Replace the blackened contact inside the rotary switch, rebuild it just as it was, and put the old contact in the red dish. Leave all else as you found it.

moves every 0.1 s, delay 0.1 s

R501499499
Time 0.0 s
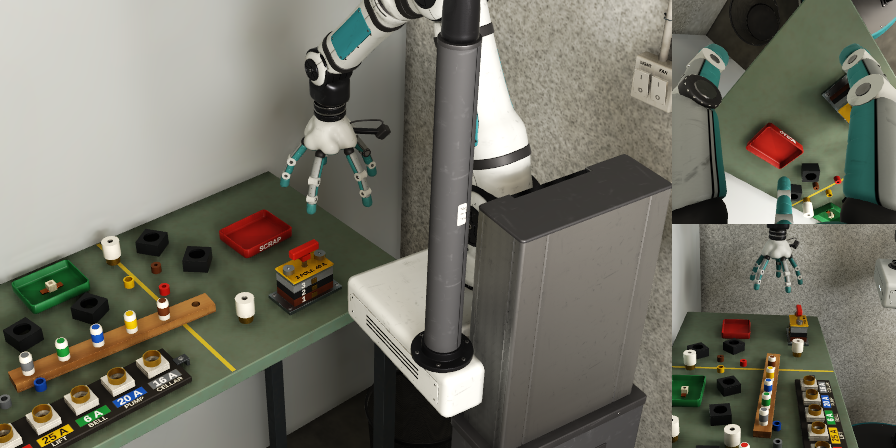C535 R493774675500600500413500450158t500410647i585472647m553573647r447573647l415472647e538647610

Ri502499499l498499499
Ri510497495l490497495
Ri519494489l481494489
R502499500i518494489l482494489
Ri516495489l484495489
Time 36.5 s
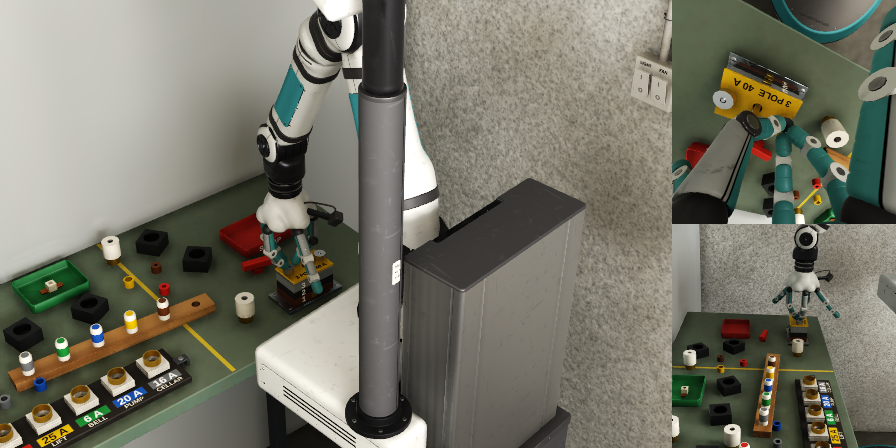C535 R474788634500600500400500504007t500489646i612464630m507509646r492510647l388464630e506645581

R501500500500551501500
R501500499500552501500
R501499499500552500500
R501499500500551500500
R501500500500551500500
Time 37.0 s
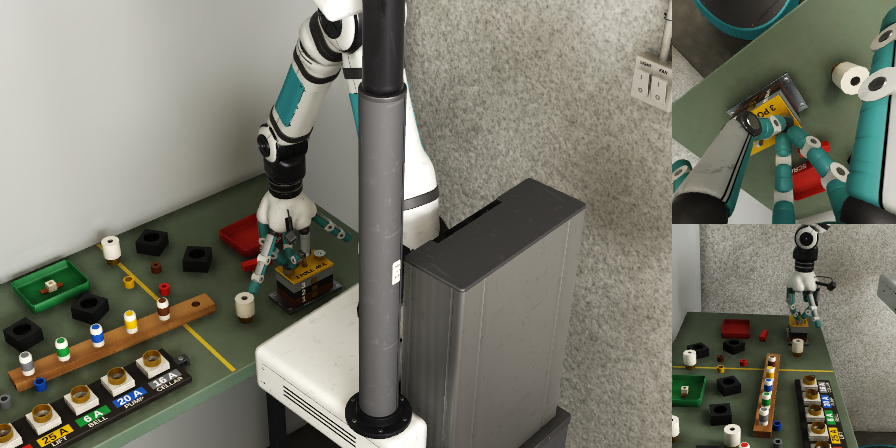C535 R474788634500600500440500580007t500489646i612464630m507509646r492510647l388464630e506645581

R501500500500552500500
R501499500500552500500
R501499500500552501500
R501499500500551501500
R501500499500551500500
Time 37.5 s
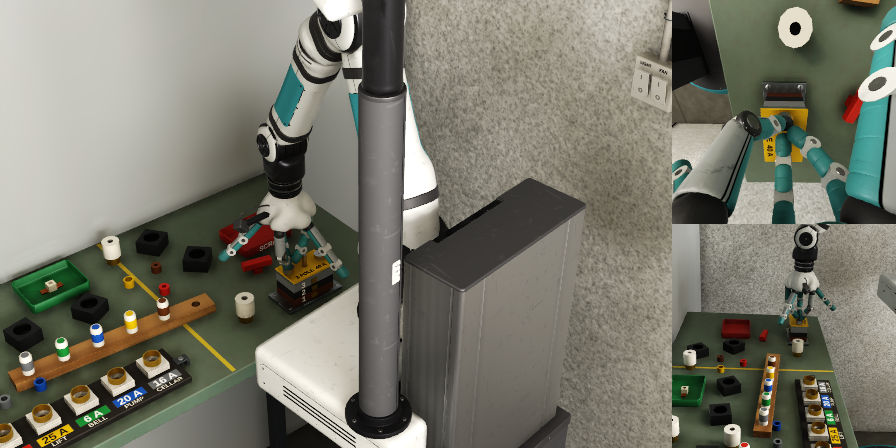C535 R474788634500600500534500594007t500489646i612464630m507509646r492510647l388464630e506645581

R501500499500552500500
R501499500500552500500
R501499500500551500500
R501500500500551500500
R501500499500552500500
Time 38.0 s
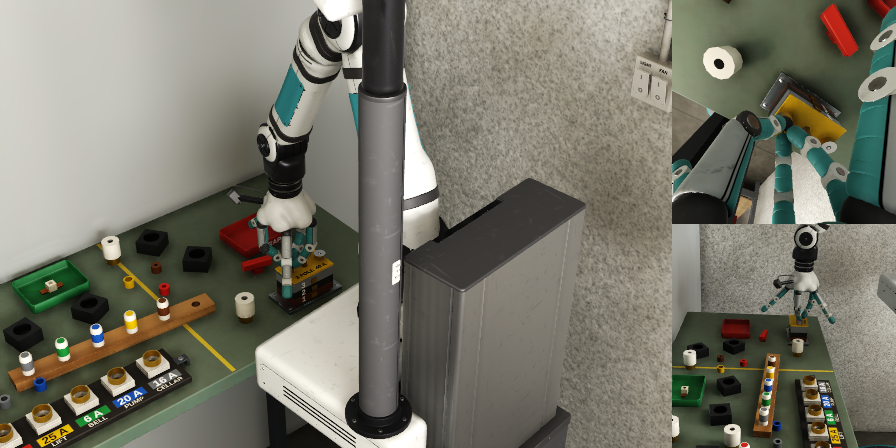C535 R474788634500600500597500523007t500489646i612464630m507509646r492510647l388464630e506645581

R501499500500552500500
R501500500500545500500
R501504500500525500500
R501507499500501500500
R501505500501474500500
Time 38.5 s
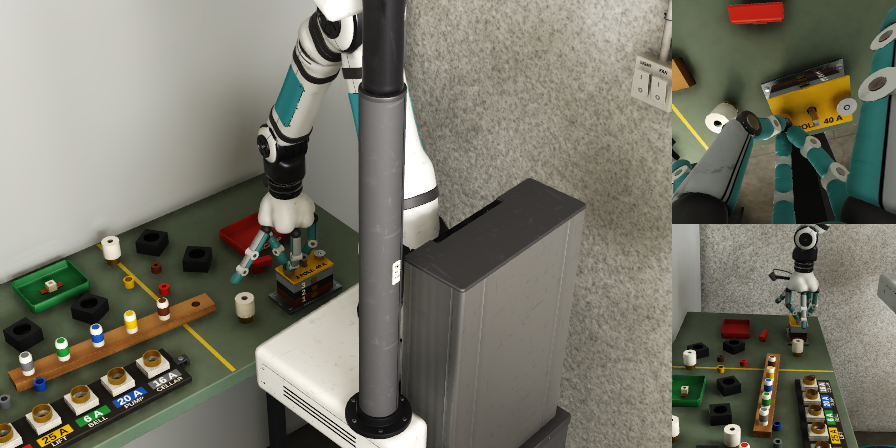C535 R474789634500600500583500445007t500489646i612464630m507509646r492510647l388464630e505645582

R501503500501455500500
R501503500500448500500r502499500
R501503500499447500500t500500501
R501503499500447500500
R501503499500447500500r502499499
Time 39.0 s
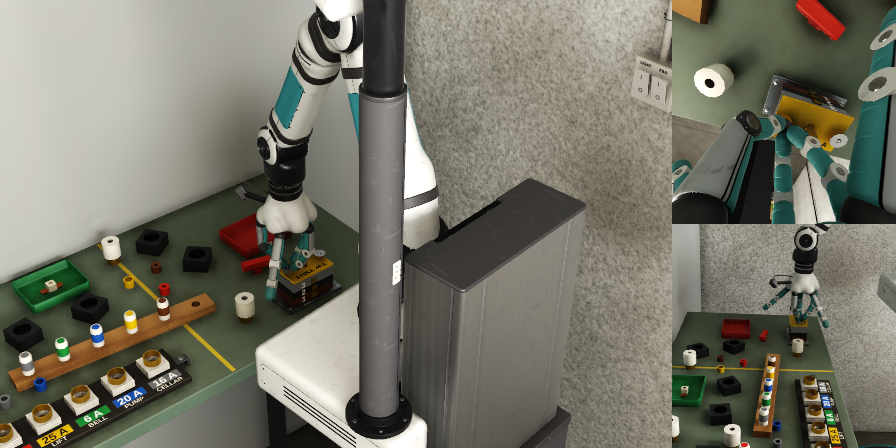C535 R474790634500600500599500517007t500489646i612464630m507509646r492509647l388464630e505645583

R501504499500447500500r503499499
R501504499500448500500t500499500
R502504499500448500500
R502504499500447500500
R502504499500447499500
